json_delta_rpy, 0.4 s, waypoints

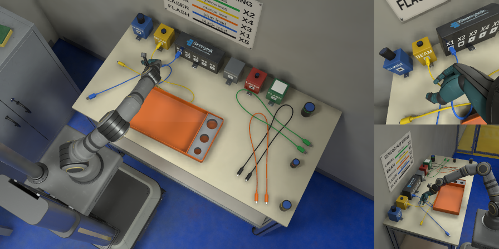R 584 21 79, 14 83 -54, 74 -45 -50, 15, tips 12 20 104, 13 59 105, 6 36 62. Base. Camera -44 -604 1619, 28 20 -94, 50 -87 -3

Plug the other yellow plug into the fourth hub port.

{"arm": {"position": {"x": -19.3, "y": 38.8, "z": -7.1}, "rotation": {"roll": -12.9, "pitch": -14.8, "yaw": 21.9}, "thumb": {"thumb_x": 0.2, "thumb_y": 0.1, "thumb_z": 0.0}, "index": {"index_x": -0.1, "index_y": -0.2, "index_z": 0.0}, "middle": {"middle_x": 0.0, "middle_y": 0.1, "middle_z": 0.2}}, "base": {"forward": 0.1, "left": 0.0, "turn_left": 0.0}}
